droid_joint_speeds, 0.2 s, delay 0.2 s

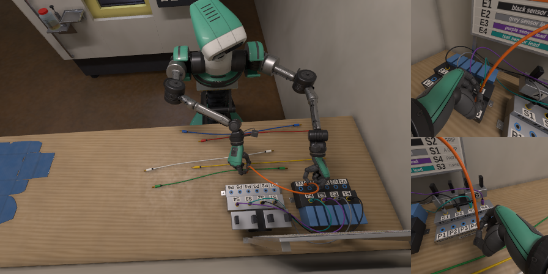R joints 124 6 -106 70 -115 59 -56, 705 102 117, 35 52 -78, 83 -55 0, 0, tips 18 37 107, 19 53 108, 6 45 63, -10 43 55, -22 42 51. L joints 111 51 -92 63 76 -43 77, 784 360 117, 48 -49 -72, -72 -69 -1, 0, tips 18 -38 107, 19 -53 108, 6 -45 62, -10 -43 56, -22 -42 51. Torso joints 158. Base. Camera 968 -60 1003, -45 -3 -89, 3 100 -5

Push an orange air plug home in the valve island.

[-0.01, -0.01, 0.00, -0.03, 0.01, -0.01, -0.02, 1.00, 0.000, 0.000, 0.000, 0.000, 0.000, 0.000, 0.000, 0.000, 0.000, 0.000, 0.000, 0.000, 0.000, 0.000, 0.000, -0.01, -0.02, 0.00, -0.04, 0.02, 0.01, -0.02, 1.00, -0.005, 0.025, 0.015, -0.005, -0.020, 0.015, 0.000, 0.000, 0.000, 0.000, 0.000, 0.000, 0.000, 0.000, 0.000, 0.000, 0.000, 0.000, 0.00]
